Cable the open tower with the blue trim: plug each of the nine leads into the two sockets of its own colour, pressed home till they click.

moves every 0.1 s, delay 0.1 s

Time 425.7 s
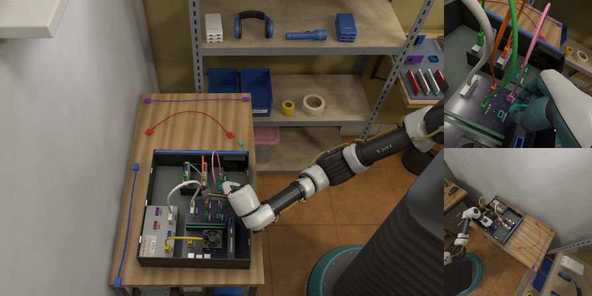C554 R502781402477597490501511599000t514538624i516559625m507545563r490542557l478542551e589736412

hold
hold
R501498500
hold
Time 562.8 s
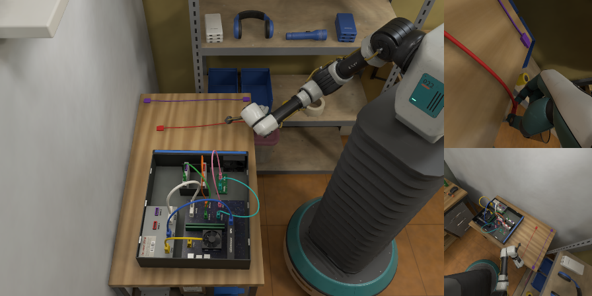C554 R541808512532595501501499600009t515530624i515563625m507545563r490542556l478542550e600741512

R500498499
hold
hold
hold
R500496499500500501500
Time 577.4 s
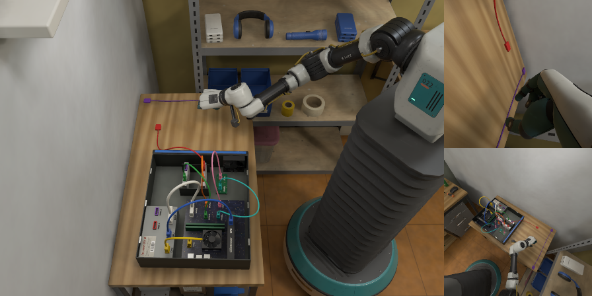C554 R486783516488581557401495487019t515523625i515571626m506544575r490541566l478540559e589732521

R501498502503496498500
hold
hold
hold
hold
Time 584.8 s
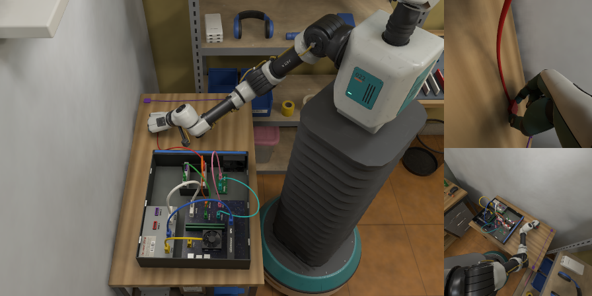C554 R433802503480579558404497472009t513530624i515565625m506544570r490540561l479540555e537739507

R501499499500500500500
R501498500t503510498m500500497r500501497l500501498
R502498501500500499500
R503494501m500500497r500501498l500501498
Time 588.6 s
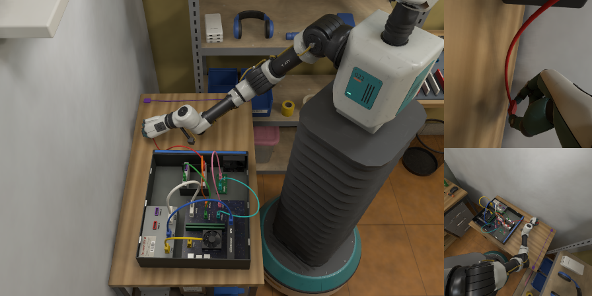C554 R425795497448560561424500436010t512529624i516564625m506545563r490543556l478542551e538739509

R502477491493488491500m500499503
R502482489491486490500m500499503r500499503l501499503
R501484487490485489500
R501487488490484489500t501507499i501493499l500500501
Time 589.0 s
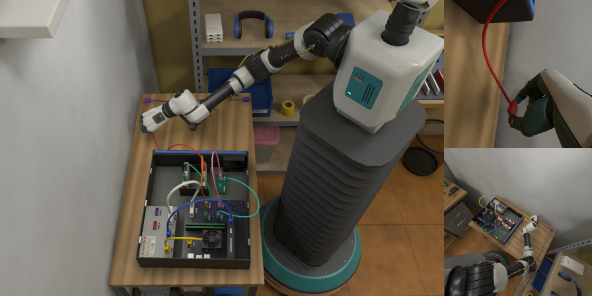C554 R425787493447572545436501423010t512529624i515565625m506544566r490542559l479540554e537732520

R502487487491484489500t501506499i501494499
R502487487492484489500t501507498
R502486487494485489500t502508498i501492498m500501500r499500499l500500499
R502485487495485490500t502509498i501491498m500501499r499501498
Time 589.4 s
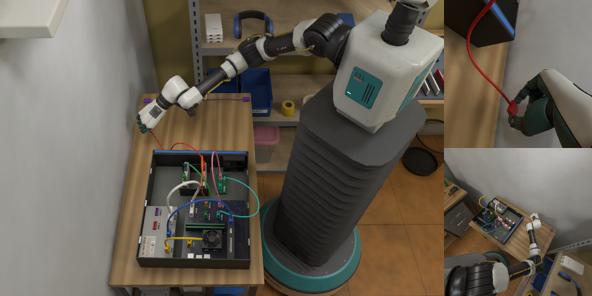C554 R425783487451584524455500411009t512530624i515565626m506544567r490541560l479540554e531722527

R502485486496485491500t502510497i501490497m500501498l500501498
R502485486497485492500t501511497i501490497m500501497r500501498
R503486486498485493500r500501498l500501498
R503486486499485493500t501510498i501492498
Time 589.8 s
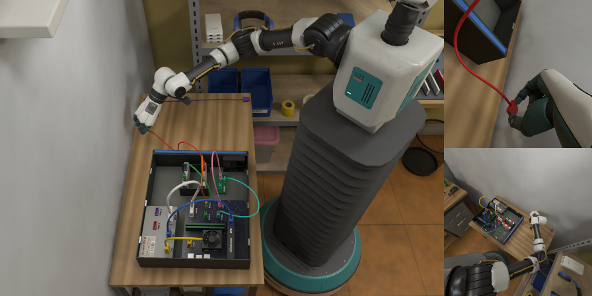C554 R426778481458590511475500403010t512530624i515564625m506545564r490543557l478541552e523714528

R503487485499484494500t503506499
R502488484499483495500t502502500i500498500
R502489484500483495500t501498502i499502502m500498511r500497510l501497509
R502492489500489496500
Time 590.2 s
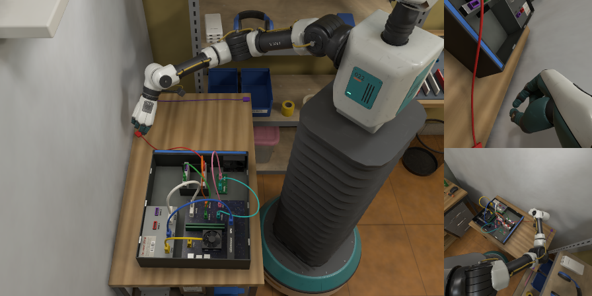C554 R427773475464593501498500400000t515539622i516556624m507545563r490543557l478541551e518712523

Rt500500502i500500502
R502498499500499500500t500503501i500496501
R502498500t500505500i501495500
Rt500503499i501495499
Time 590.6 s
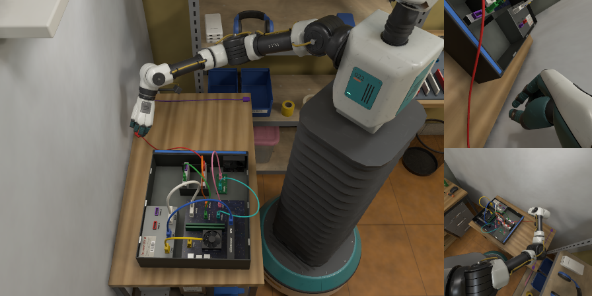C554 R427772473466594498505500400000t515539625i516556626m507543574r490540566l479539560e516713519

R502498499t500506498i501493498m500500499r500500499l500500499
R502494498502500500500t500504498i500495498
R502489498505501499500t500498500i500502500m500501500
R504489503508506498500t500492500i499508500m500500501
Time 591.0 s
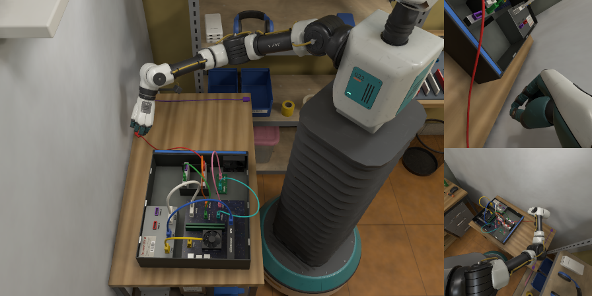C554 R427771473466594500506502400000t515541624i516553625m507543573r490540565l478539559e516713519

R507493509510511496500t500491500i499509500r500500501l501500501
R511505521511518493500
R513517531511523491500
R515524538511526491500
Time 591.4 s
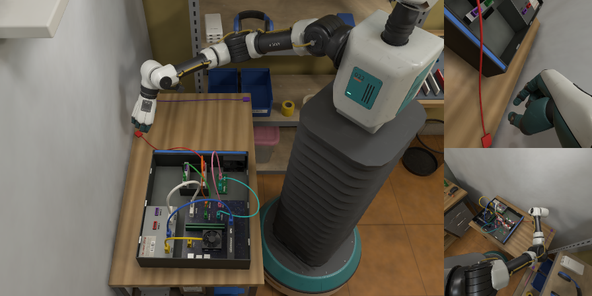C554 R430772479475595519488516402005t515532624i516561625m507543574r490540566l479539560e517712521

R516526541511528492500
R516523540510529494500
R517522540510529496500
R517520540510529499500
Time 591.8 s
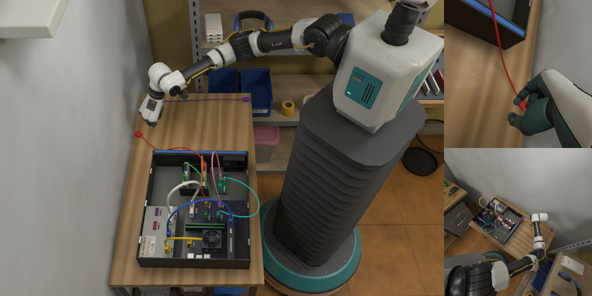C554 R437782497497592538453533418006t515532624i515562625m507543574r490540566l479539560e521714526

R517518540510529501500
R517515540510529503500
R516513539509528504500
R515511539509528507500
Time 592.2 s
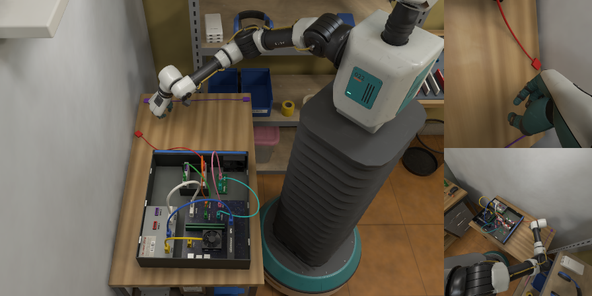C554 R444790514513586549425541448006t515532624i515562625m507543574r490540566l479539560e526715531

R515509537508526509500
R515507535507524511500
R514505534507523512500
R513503533506522514500
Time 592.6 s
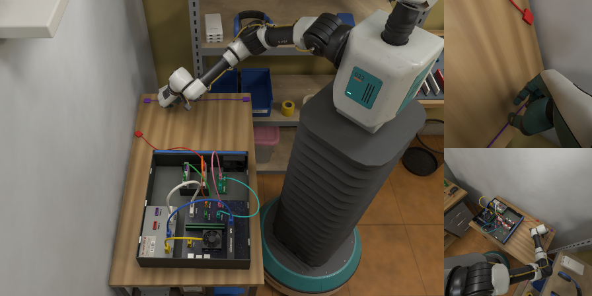C554 R450794530520583551407533483006t515532624i515562625m507543574r490540566l479539560e532714536

R513502531505521515500
R512500528504518516500
R510499525504515515500
R508498519503512513500
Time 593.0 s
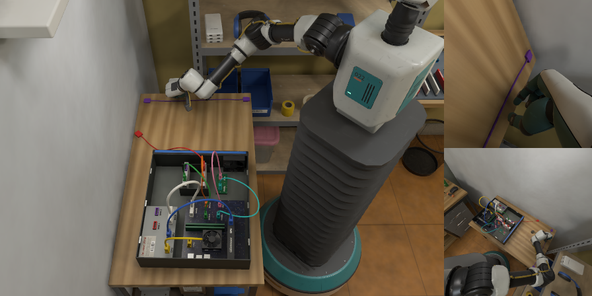C554 R454795543517584551401513511006t515532624i515562625m507543574r490540566l479539560e537712541

R507498513501508510500
R504498507500504507500
hold
hold
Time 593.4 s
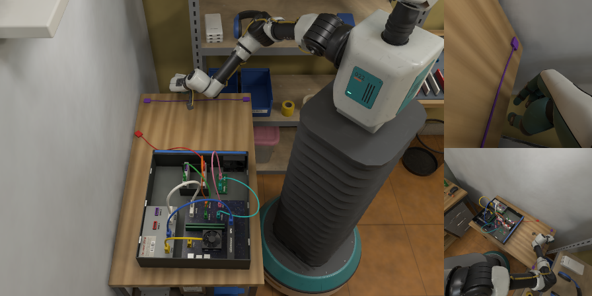C554 R456795548511585551402500521006t515532624i515562625m507543574r490540566l479539560e539710544

hold
R501498499
hold
R501502499501501500500
R500509499
R500513498501501499500
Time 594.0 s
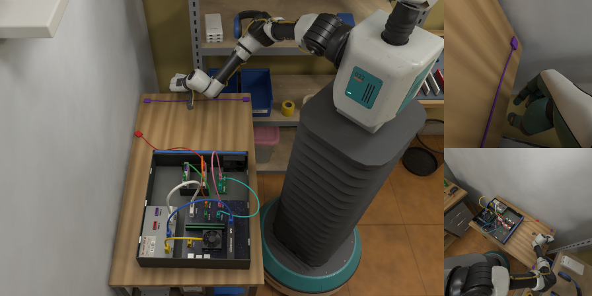C554 R456796548511585552402499521006t515532624i515562625m507543574r490540566l479539560e540712543

R500511498
R501507496
R501503493500498500500
R501500487
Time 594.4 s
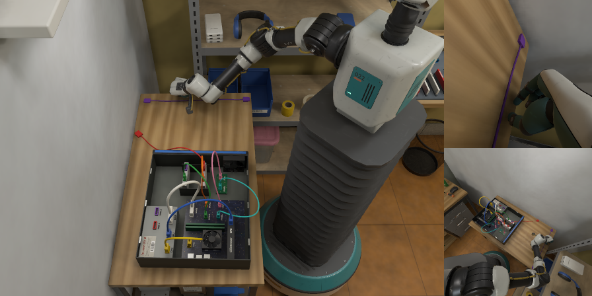C554 R456801548512584552403500522006t515532624i515562625m507543574r490540566l479539560e542719539

R501498482499497501500
R501498476498497501500
R501498471498496500500
R501498466497495500500
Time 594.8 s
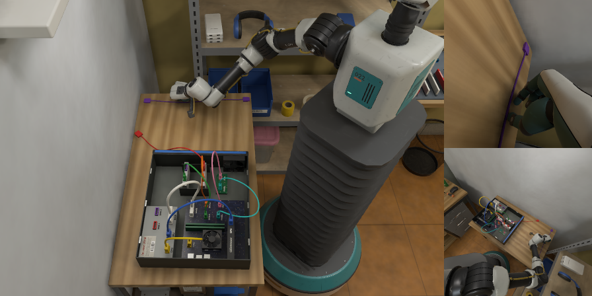C554 R456801541509585551402500519006t515532624i515562625m507543574r490540566l479539560e543721538

R502498464497495500500
R503499463496495501500
R502499464496495501500
R502499464496495500500
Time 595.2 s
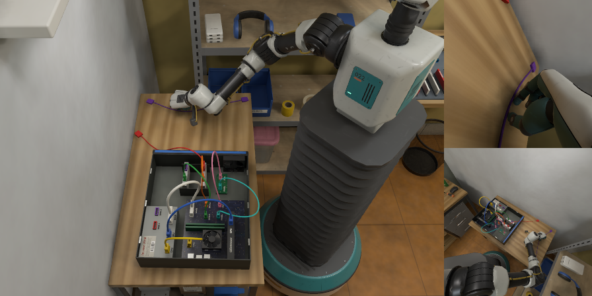C554 R457801527506588548401500512006t515532624i515562625m507543574r490540566l479539560e545725535

R502499465496495500500
R502499468497496500500
R502499474497497500500
R501499479498497500500i500501500
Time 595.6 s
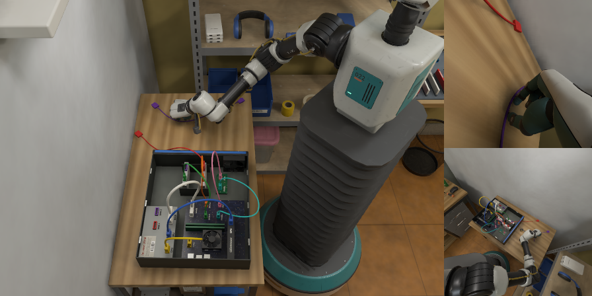C554 R458801513502590544400500505006t515532624i515562625m507543574r490540566l479539560e547731530

R501499485498498500500
R501498490499498500500
R501497496499498500500
R499492501500496500500
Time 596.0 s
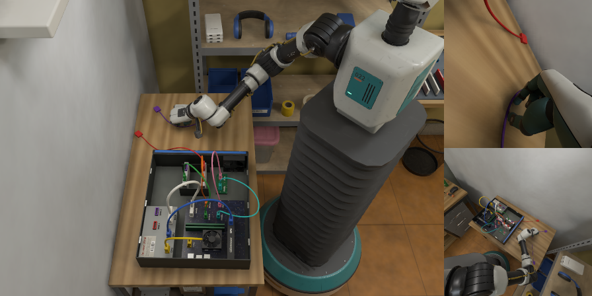C554 R458801507501591541400500502006t515532624i515562625m507543574r490540566l479539560e548733528

R498486504502493500500
R498486503502493500500
R499492501
hold
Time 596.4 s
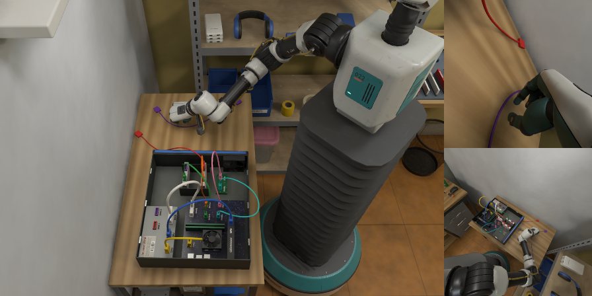C554 R457797508497590543400500494006t515532624i515563625m507543574r490540566l479539560e547729533

R500498499
Rt500498500i499501500
R496495498502495500500t500492500i499507500
R488491496504489501500i500507500
R483489494505485501500
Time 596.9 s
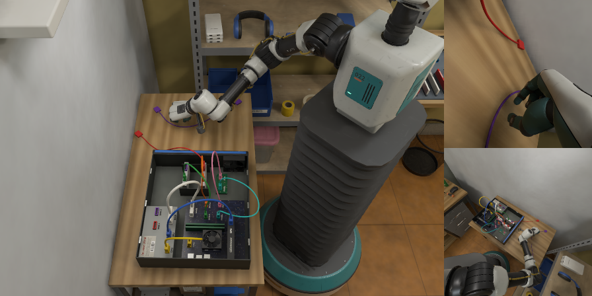C554 R457797508496590543400500491010t515529624i515564625m507543574r490540566l479539560e546728533

R481489493505484501500
R481489492506483501500
R481490492506484502500
R483493491505484502500
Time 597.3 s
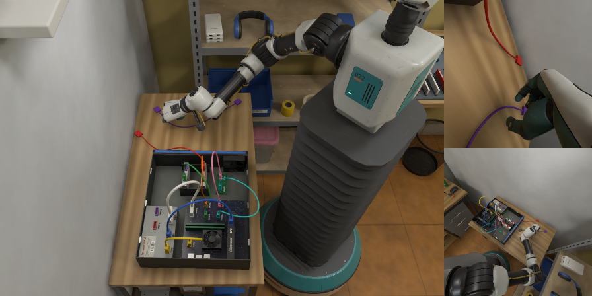C554 R448792506485587548405500469017t515524624i515570625m507543574r490540566l479539560e543726533

R482494490505484502500
R482495489505484502500
R482497488504484503500
R480498488504484503500
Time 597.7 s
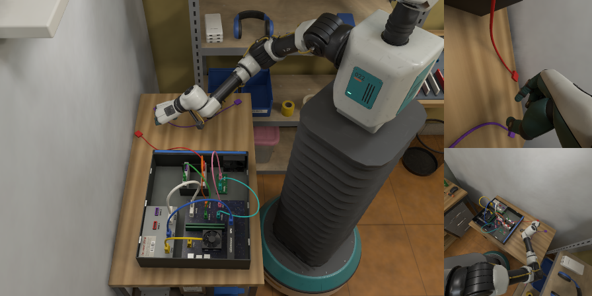C554 R440790502471582549414501448017t515524624i515570625m507543574r490540566l479539560e541727531

R478499488503484503500
R476500488503483504500
R475502488502483505500
R474503489502484505500
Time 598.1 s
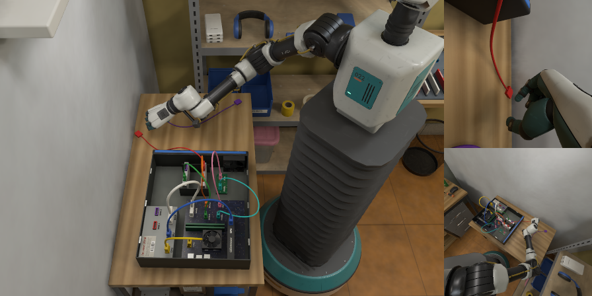C554 R431790497457578544429500430017t515524624i515570625m507543574r490540566l479539560e538729525

R473503489502484504500
R479501491502488503500
R490499495501494502500
hold
